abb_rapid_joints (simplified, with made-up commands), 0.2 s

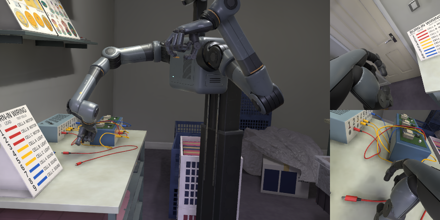R joints 78 37 -110 68 -98 83 8, 531 -232 869, 30 -15 -94, -63 -78 -7, 33, tips 17 13 110, 27 80 112, 6 43 75, -13 41 67. L joints -7 56 56 136 81 -99 12, 392 440 1297, 20 -2 -98, -97 11 -20, 10, tips 18 -28 107, 26 -65 109, 6 -44 75, -13 -40 67. Torso joints 770. Base. Camera 923 1380 1307, -45 -88 -16, -89 45 4
T_ROB_R: MoveAbsJ [77.7,36.9,-110.2,68.4,-98.2,83.3,7.8], v10, fine, tool0;
T_ROB_R: g_MoveTo 32.5;
T_ROB_R: Set_thumb [17.1,12.7,110.1];
T_ROB_R: Set_index [26.9,80.0,111.5];
T_ROB_R: Set_middle [5.6,43.5,74.5];
T_ROB_R: Set_ring [-13.1,40.6,67.1];
T_ROB_L: MoveAbsJ [-7.4,56.4,56.3,136.3,80.8,-98.8,12.5], v10, fine, tool0;
T_ROB_L: g_MoveTo 10.1;
T_ROB_L: Set_thumb [17.6,-27.7,107.4];
T_ROB_L: Set_index [25.6,-64.8,108.7];
T_ROB_L: Set_middle [5.6,-43.9,74.6];
T_ROB_L: Set_ring [-13.1,-39.7,66.9];
Set_torso [769.7];
Set_base [0.0,0.0,0.0];

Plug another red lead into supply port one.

T_ROB_R: MoveAbsJ [79.3,38.5,-109.9,70.7,-97.7,84.6,7.8], v100, fine, tool0;
T_ROB_R: g_MoveTo 32.7;
T_ROB_R: Set_thumb [17.2,12.5,110.0];
T_ROB_R: Set_index [26.5,80.0,111.2];
T_ROB_R: Set_middle [5.6,43.5,74.6];
T_ROB_R: Set_ring [-13.4,40.2,66.6];
T_ROB_L: g_MoveTo 10.3;
T_ROB_L: Set_thumb [17.3,-28.1,106.7];
T_ROB_L: Set_index [25.5,-65.3,108.3];
T_ROB_L: Set_middle [5.6,-43.9,74.5];
T_ROB_L: Set_ring [-13.4,-40.5,66.4];
